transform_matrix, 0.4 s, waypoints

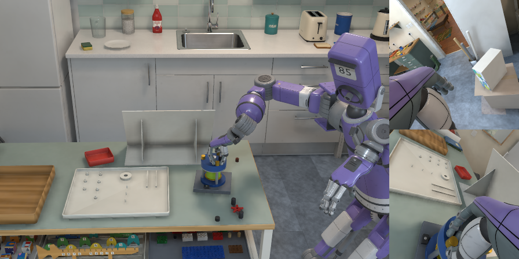R 507 -273 143, 0 0 -100, 76 -65 0, 15, tips 12 32 124, 24 61 125, 5 63 125, -10 43 56. L 362 385 397, 0 0 -100, -94 -34 0, 96, tips 15 12 123, 21 -106 124, 4 -106 125, -13 -107 122. Base. Camera 1018 1305 1169, -22 -86 -47, -97 24 2
right matrix: 0.655 0.756 -0.002 0.507 0.756 -0.655 0.003 -0.273 0.001 -0.003 -1.000 0.143; gripper: 0.015; thumb: 0.012 0.032 0.124; index: 0.024 0.061 0.125; middle: 0.005 0.063 0.125; ring: -0.010 0.043 0.056
left matrix: 0.342 -0.940 0.002 0.362 -0.940 -0.342 0.000 0.385 0.000 -0.002 -1.000 0.397; gripper: 0.096; thumb: 0.015 0.012 0.123; index: 0.021 -0.106 0.124; middle: 0.004 -0.106 0.125; ring: -0.013 -0.107 0.122
base: 0.000 0.000 0.000

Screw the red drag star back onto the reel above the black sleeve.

right matrix: 0.646 0.763 0.003 0.504 0.763 -0.646 0.004 -0.264 0.005 -0.001 -1.000 0.184; gripper: 0.057; thumb: 0.015 0.010 0.124; index: 0.024 0.084 0.125; middle: 0.006 0.083 0.125; ring: -0.010 0.041 0.064
left matrix: 0.338 -0.941 0.005 0.362 -0.941 -0.338 0.002 0.385 0.000 -0.006 -1.000 0.397
